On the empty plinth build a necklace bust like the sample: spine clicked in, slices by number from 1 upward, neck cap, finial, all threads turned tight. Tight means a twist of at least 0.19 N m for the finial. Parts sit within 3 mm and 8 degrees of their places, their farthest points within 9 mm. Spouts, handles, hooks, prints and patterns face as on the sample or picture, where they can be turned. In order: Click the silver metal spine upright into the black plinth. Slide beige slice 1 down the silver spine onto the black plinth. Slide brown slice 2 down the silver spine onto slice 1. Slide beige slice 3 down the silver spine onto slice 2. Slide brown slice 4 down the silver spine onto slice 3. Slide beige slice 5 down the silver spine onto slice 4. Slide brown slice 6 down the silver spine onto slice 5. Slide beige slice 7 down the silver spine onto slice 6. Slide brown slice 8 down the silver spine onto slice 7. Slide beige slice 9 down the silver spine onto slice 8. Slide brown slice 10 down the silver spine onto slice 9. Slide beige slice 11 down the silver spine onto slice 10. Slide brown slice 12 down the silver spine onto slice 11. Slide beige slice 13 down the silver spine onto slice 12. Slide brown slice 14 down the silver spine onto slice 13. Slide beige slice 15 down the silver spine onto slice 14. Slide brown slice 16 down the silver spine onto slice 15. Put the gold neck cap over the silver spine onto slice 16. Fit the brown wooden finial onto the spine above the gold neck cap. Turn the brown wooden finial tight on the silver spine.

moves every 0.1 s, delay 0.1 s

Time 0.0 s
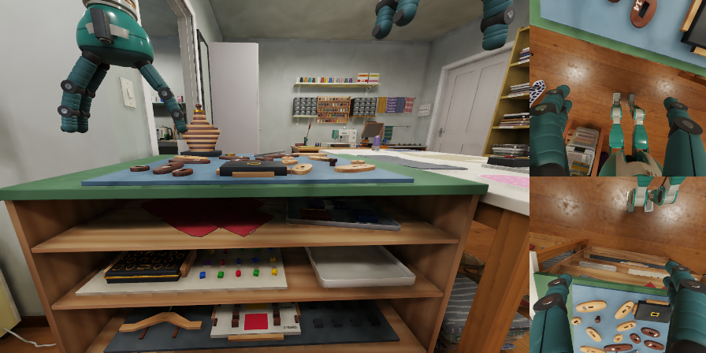C513 R550473305500600500403500474127t500425646i512574647m488574647e614421267 L447498325500600500597500526126t500575645i512426647m488426647e397451271 E486513

hold
R500496500 L500495500
R500487499501500500500e500488495 L500485500501500500500e502499500
R501479498e499476491 L501476499e504495499
R500476498501500500500e497468489 L500475499501500500500e505488497
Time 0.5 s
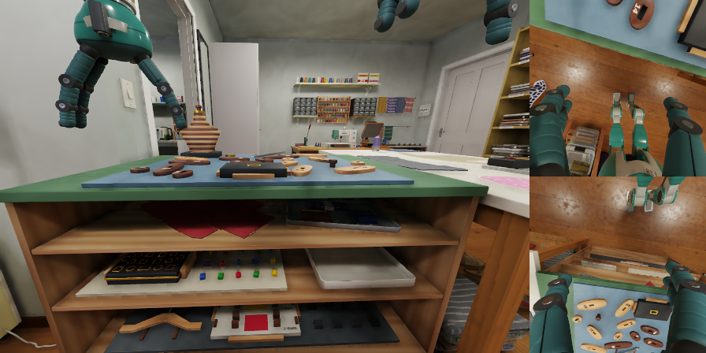C513 R550472304500600501404500474127t500425646i512574647m488574647e614423266 L447495325500600501597500526126t500575645i512426647m488426647e397454271 E486513

R500483500e495468491 L500484500e506488497
R500493502499500500500e495478496 L500495501499500500500e505496498
R500501503e497491501 L500504502e503504501
R500504502499500500500e499501503 L500507501499500500500
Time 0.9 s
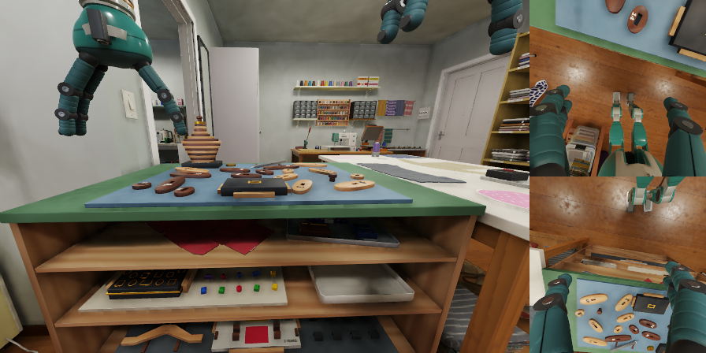C513 R551476303500600500403500474127t500425646i512574647m488574647e612420261 L447500324500600501597500526126t500575645i512426647m488426647e400459268 E486513

hold
hold
hold
E506496
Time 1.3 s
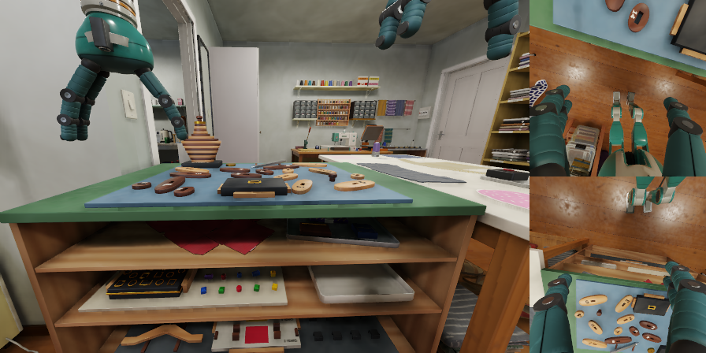C513 R551476304500600500403500474127t500425646i512574647m488574647e612420262 L447500324500600500597500526126t500575645i512426647m488426647e400461269 E486513

E525485
E548472
E559466
E548472
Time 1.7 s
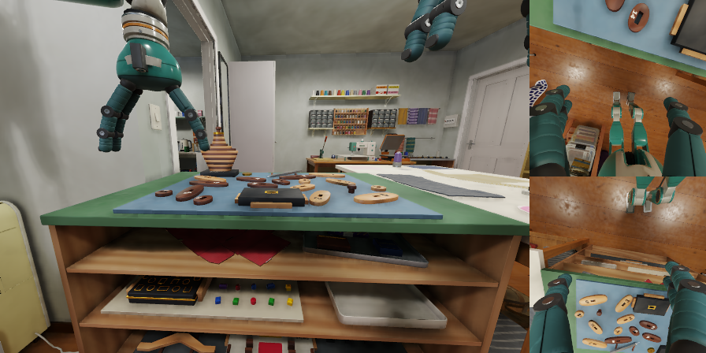C509 R559478298500600500401500485127t500425646i512574647m488574647e615422249 L459502330500600500599500515126t500575645i512426647m488426647e406462281 E492509

hold
hold
hold
hold
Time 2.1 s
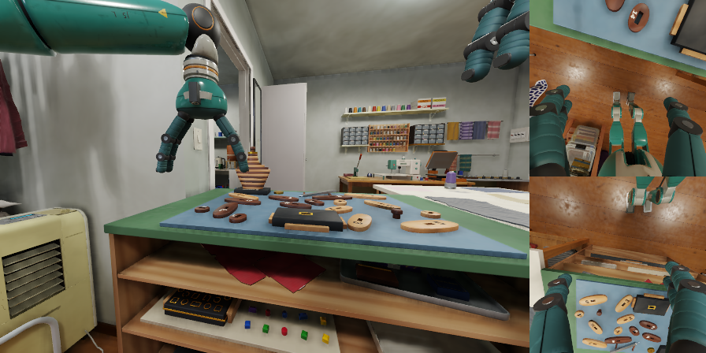C505 R568479290500600500400500498127t500425646i512574647m488574647e617423234 L472504335500600500600500502126t500575645i512426647m488426647e413464293 E500505

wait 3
B502501497
B507502489
B513504478
B519506467
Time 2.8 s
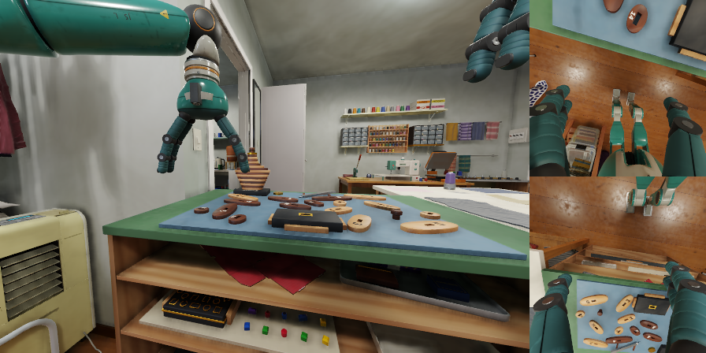C505 R568479290500600500400500499127t500425646i512574647m488574647e617423234 L473503335500600501600500501126t500575645i512426647m488426647e413464294 E500505

B525508457
B531509449
B535510441
B539511435
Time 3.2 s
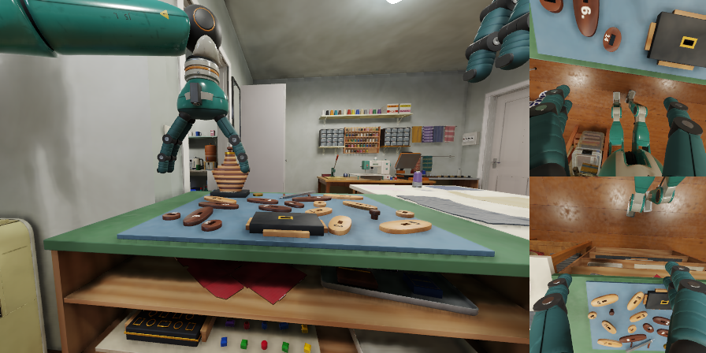C505 R568479290500600500400500499127t500425646i512574647m488574647e617423234 L473504335500600501600500501126t500575645i512426647m488426647e414464294 E500505

B543512428
B545512424
B547513420
B548513420
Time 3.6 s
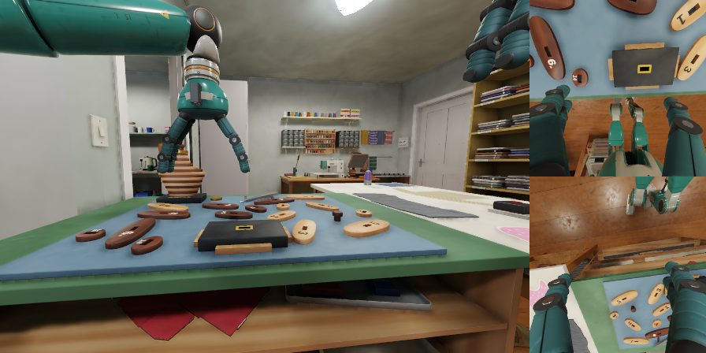C505 R568479290500600500400500499127t500425646i512574647m488574647e617423234 L473504335500600500600500501126t500575645i512426647m488426647e414464293 E500505

B548513420
B547512421
B545512424
B542511429
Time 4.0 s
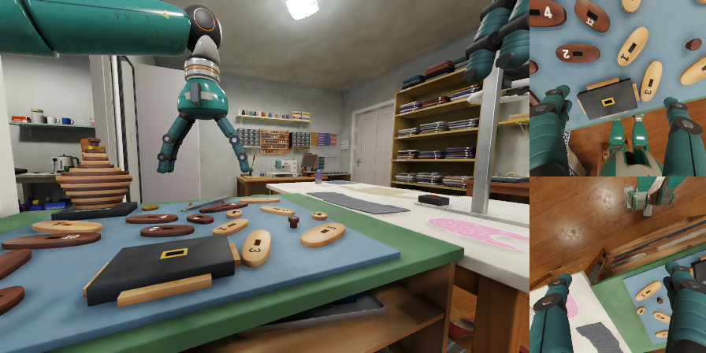C505 R568479290500600500400500499127t500425646i512574647m488574647e618423234 L473504335500600500600500501126t500575645i512426647m488426647e414464293 E500505

B539511433
B535510441
B531509448
B526508457
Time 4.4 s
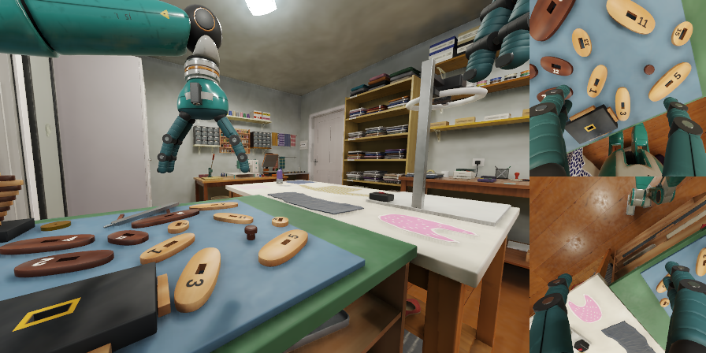C505 R568479290500600500400500499127t500425646i512574647m488574647e617423234 L473504335500600500600500501126t500575645i512426647m488426647e414464293 E500505

B520506466
B513504477
B507502487
hold
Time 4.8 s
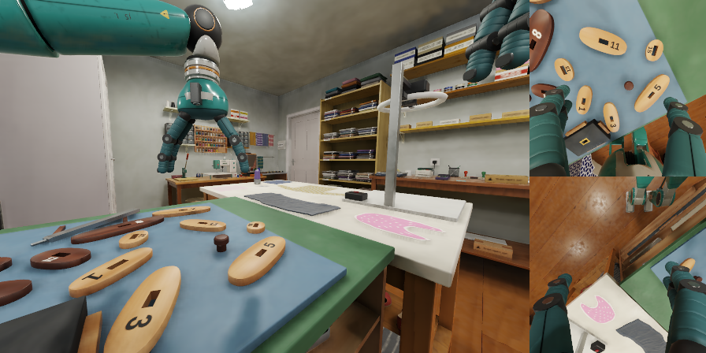C505 R568479290500600500400500499127t500425646i512574647m488574647e617423233 L473504335500600500600500501126t500575645i512426647m488426647e414464293 E500505

hold
hold
hold
hold
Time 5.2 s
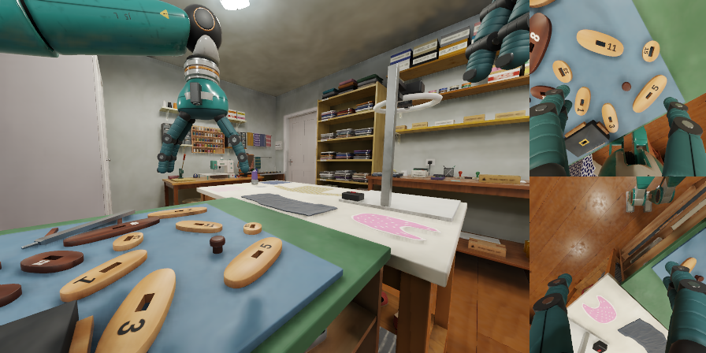C505 R568479290500600500400500499127t500425646i512574647m488574647e617423234 L473504335500600500600500501126t500575645i512426647m488426647e413464293 E500505

hold
hold
Rt500507500i500493500m500493500 L491502503500490500500t500492500i500508500m500508500e493493496
Rt500512500i500488500m500488500 L481505506500478500500t500488500i500512500m500512500e487491493
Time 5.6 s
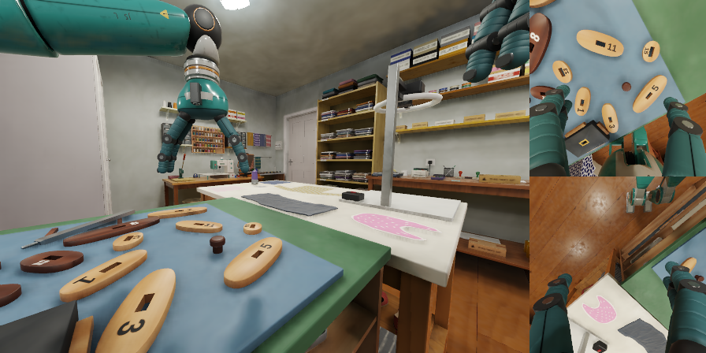C505 R568479290500600500400500499127t500425646i512573647m488573647e617423234 L472504335500600500600500503126t500575645i512426647m488426647e413464293 E500505

Rt500511500i500489500m500489500 L473507508499470500500t500489500i500511500m500511500e484496492
Rt500509499i500490499m500490499 L469509509499465500500t500491500i500511500m500511500
Rt500507500i500489500m500489500 L464510511499460500500t500493500i500511500m500511500
Rt500506500i500489500m500489500 L463509511499457500500t500494500i500511500m500511500
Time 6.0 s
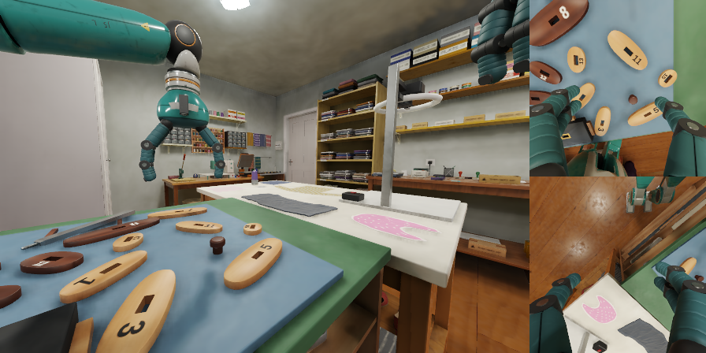C505 R568480290500600500400500499103t500439646i512559647m488559647e617423234 L460507338500600499588500548103t500561646i512441647m488441647e407463290 E500505

Rt500506500i500488500m500488500 L462510511499457500500t500494500i500511500m500511500
Rt500507500i500489500m500489500 L462510512499456500500t500494500i500511500m500511500
Rt500507500i500489500m500489500 L461511512499456500500t500493500i500511500m500511500
Rt500508500i500490500m500490500 L461510512499456500500t500492500i500511500m500511500
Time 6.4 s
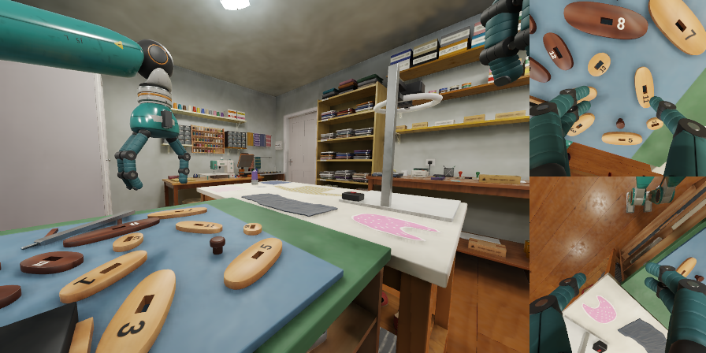C505 R568480290500600500400500499081t500447646i512545647m488545647e617423234 L444512343502600498541501591082t500553646i512455647m488455647e400464286 E500505

Rt500508500i500495500m500495500 L461510512500456499500t500491500i500512500m500512500
Rt500509500i500496500m500496500 L462510511500456499500t500491500i500512500m500512500
Rt500509500 L461510511500456500500t500491500i500512500m500512500
Rt500501499i500495499m500495499 L462510512500456500500t500491500i500506500m500506500
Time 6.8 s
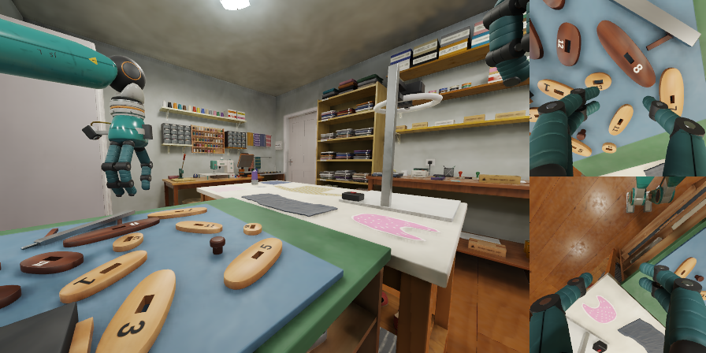C505 R568480290500600500400500499064t500457646i512538647m488538647e617423234 L427516348504600499476502597058t500543646i512468647m488468647e394466282 E500505

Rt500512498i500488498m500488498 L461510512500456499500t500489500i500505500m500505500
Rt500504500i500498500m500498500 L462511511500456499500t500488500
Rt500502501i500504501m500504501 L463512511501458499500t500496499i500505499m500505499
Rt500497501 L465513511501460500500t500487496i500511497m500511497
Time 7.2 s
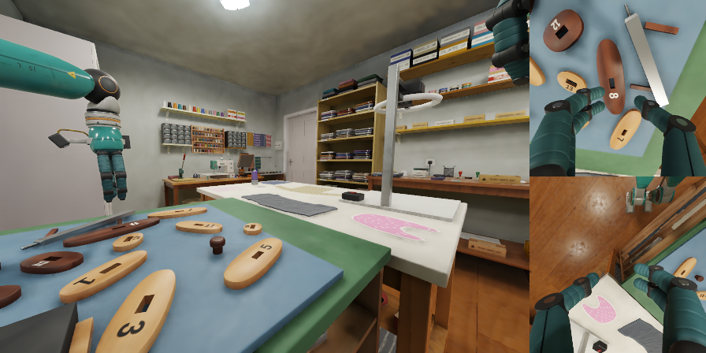C505 R568480290500600500400500499050t500465645i512531646m488531646e617423234 L410521353505600501422503563039t500531646i512474647m488474647e391468280 E500505

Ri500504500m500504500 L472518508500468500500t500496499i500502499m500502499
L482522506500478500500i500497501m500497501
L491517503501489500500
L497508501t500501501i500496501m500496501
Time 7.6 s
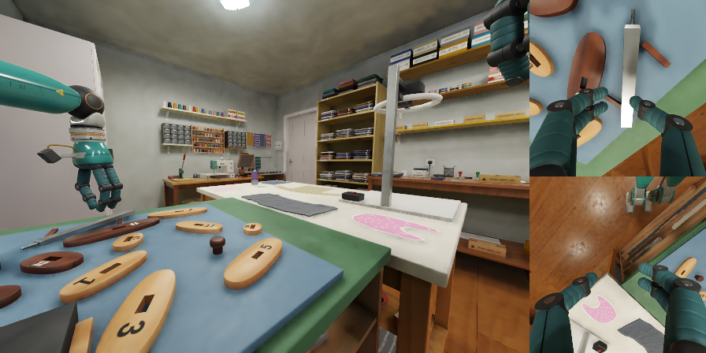C505 R568480290500600500400500499058t500462646i512537647m488537647e617423234 L400529356504600504403503525031t500525645i512477646m488477646e390471279 E500505

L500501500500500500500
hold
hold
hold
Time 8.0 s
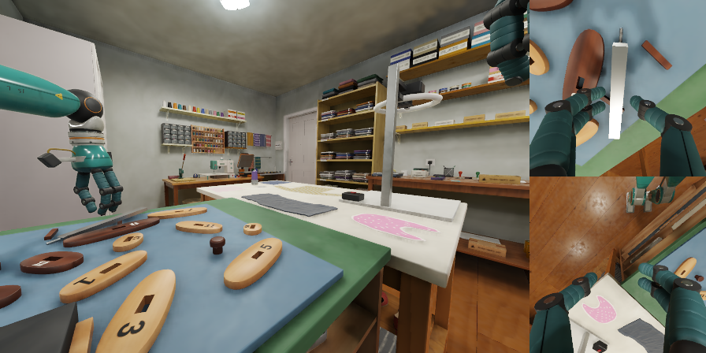C505 R568480290500600500400500499058t500462646i512537647m488537647e617423234 L399529356505600504403503525034t500526645i512475647m488475647e390472279 E500505

L495507499501500500500
L491513498
L492516498
L495514500
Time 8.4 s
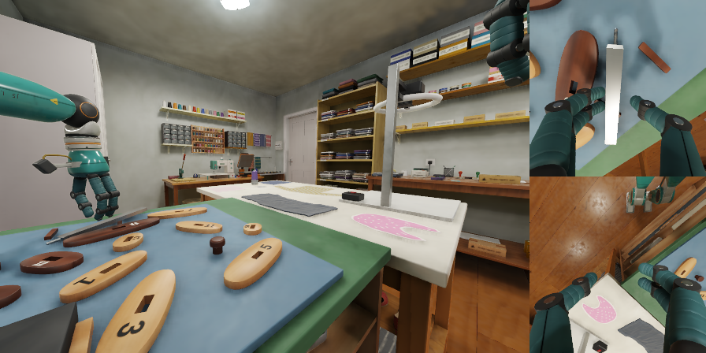C505 R568480290500600500400500499058t500462646i512537647m488537646e617423234 L397533356504600505403503525034t500526645i512475647m488475647e389474279 E500505

L498513500
L500511500
L499511500500500500500
L499510500t500495500i500504501m500504501
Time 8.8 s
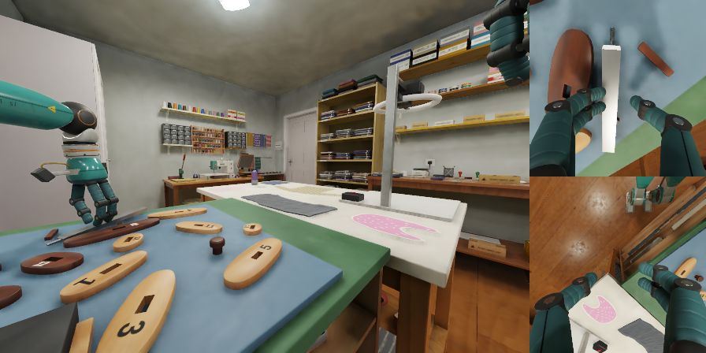C505 R568480290500600500400500499058t500462646i512537647m488537647e617423234 L397536356505600506403504525033t500526645i512476646m488476646e388476279 E500505

Li500503501m500503501
Lt500495500i500503501m500498501
Lt500495500i500498501
Lt500495500
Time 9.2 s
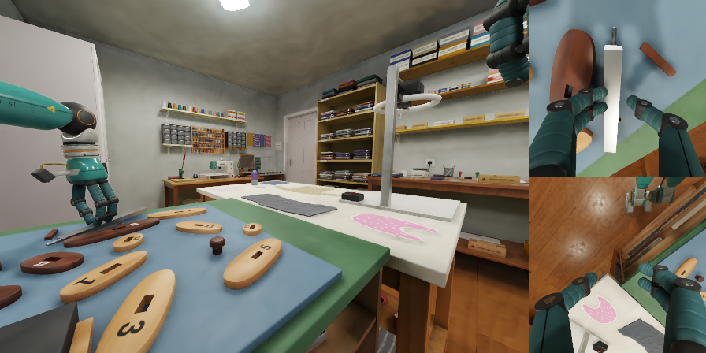C505 R568480290500600500400500499058t500462646i512537647m488537647e617423234 L397536356506600506403505525026t500521645i512478646m488478646e388476278 E500505

Lt500495500
Lt500495500
Lt500495500i500498501
Lt500495500
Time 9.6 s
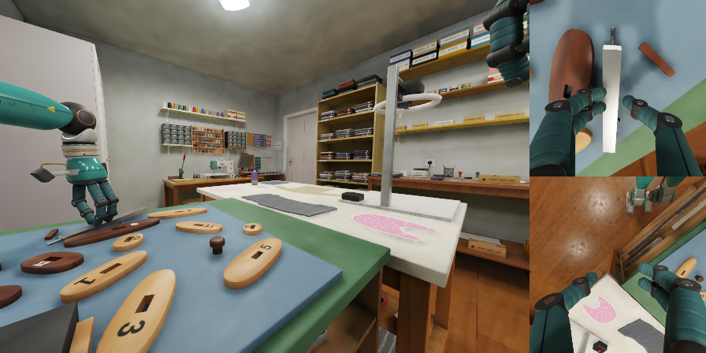C505 R568480290500600500400500499058t500462646i512537647m488537647e617423234 L397536356506600506403505525021t500515645i512477646m488476645e388476278 E500505

Lt500495500
Lt500495500
Lt500495500i500498501
Lt500497500m500498501
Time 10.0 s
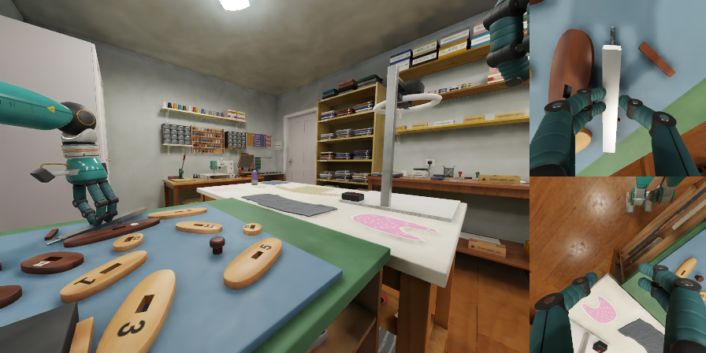C505 R568480290500600500400500499058t500462646i512537647m488537647e617423234 L397536356506600506403505525016t500509645i512476645m488476645e388476278 E500505

Lt500494497i500504500m500504500
Lt500484490i500513497m500513497
Lt500475482i500522493m500522493
Lt500477483i500523492m500522492
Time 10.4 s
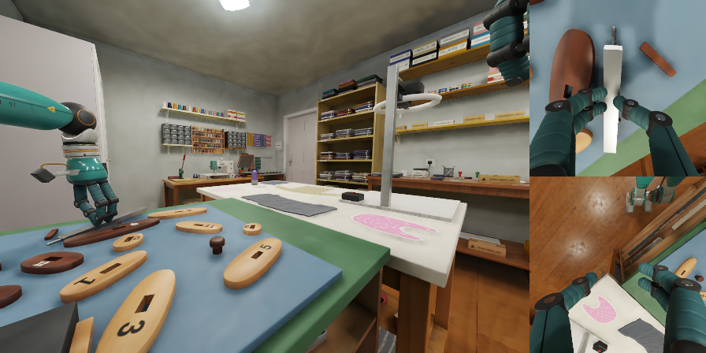C505 R568480290500600500400500499058t500462646i512537647m488537647e617423234 L397536356506600506403505525007t500502642i512478645m488478645e388476278 E500505

hold
hold
L497496500
L498482500
L502465496498499502500
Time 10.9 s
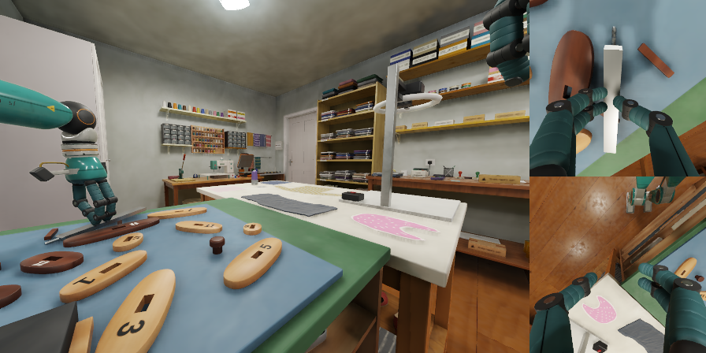C505 R568480290500600500400500499058t500462646i512537647m488537647e617423234 L396535355505600505403504525007t500502642i512478646m488478645e388475278 E500505

L508458488494496502500
L517464474485491503500
L525475461476486504500
L529483453471484504500e513488510
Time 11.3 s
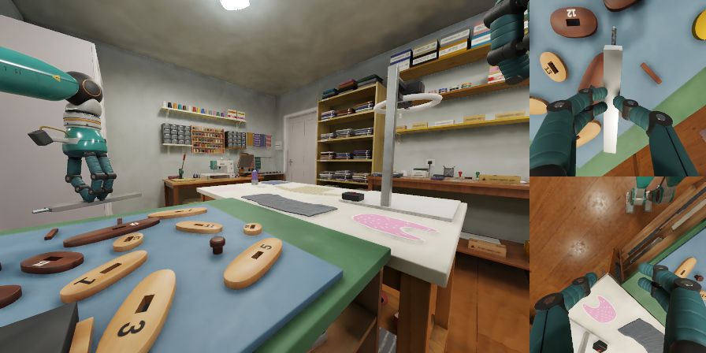C505 R568479290500600500400500499058t500462646i512537647m488537647e617423234 L401520347502599490401504515007t500502642i512478646m488478645e389468279 E500505

L530487450470483503500e511485507
L530488449469483500500e509484503
L529488450470483498500e507480501
L529490449469482496500e504479498
